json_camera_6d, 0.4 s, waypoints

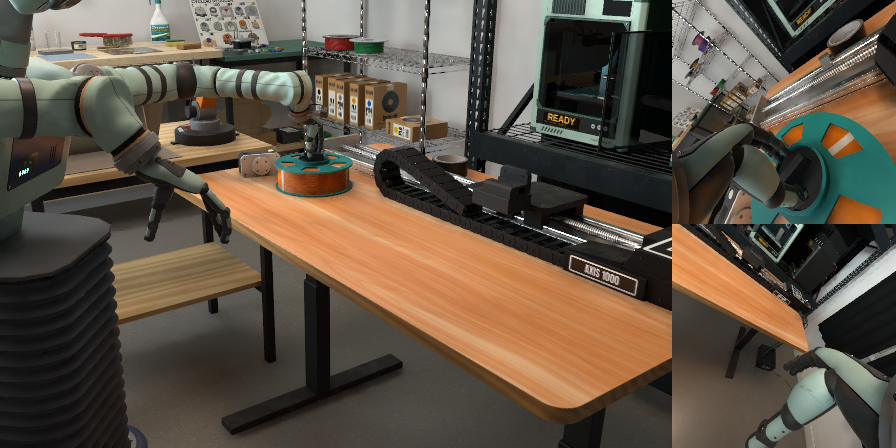R -202 14 956, 0 94 34, 100 -2 6, 81, tips 13 -11 103, 17 87 105, 3 90 105. L -56 -183 1794, 0 94 34, -32 32 -89, 41, tips 13 -12 104, 17 -66 105, 3 -67 105. Base. Camera 1273, 0 -94 -34
{"right": {"position": [-0.202, 0.014, 0.956], "rotation": [-0.061, -0.344, 0.937, 0.998, -0.017, 0.059], "gripper": 0.081, "thumb": [0.013, -0.011, 0.103], "index": [0.017, 0.087, 0.105], "middle": [0.003, 0.090, 0.105]}, "left": {"position": [-0.056, -0.183, 1.794], "rotation": [0.948, 0.106, -0.299, -0.317, 0.323, -0.891], "gripper": 0.041, "thumb": [0.013, -0.012, 0.104], "index": [0.017, -0.066, 0.105], "middle": [0.003, -0.067, 0.105]}, "base": [0.000, 0.000, 0.000]}

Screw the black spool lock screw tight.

{"right": {"position": [-0.202, 0.014, 0.956], "rotation": [-0.052, -0.343, 0.938, 0.999, -0.015, 0.050], "gripper": 0.081, "thumb": [0.014, -0.011, 0.103], "index": [0.018, 0.089, 0.105], "middle": [0.003, 0.090, 0.105]}, "left": {"position": [-0.056, -0.184, 1.796], "rotation": [0.977, 0.066, -0.204, -0.214, 0.334, -0.918], "gripper": 0.029, "thumb": [0.013, -0.019, 0.104], "index": [0.017, -0.059, 0.105], "middle": [0.003, -0.059, 0.105]}, "base": [0.000, 0.000, 0.001]}
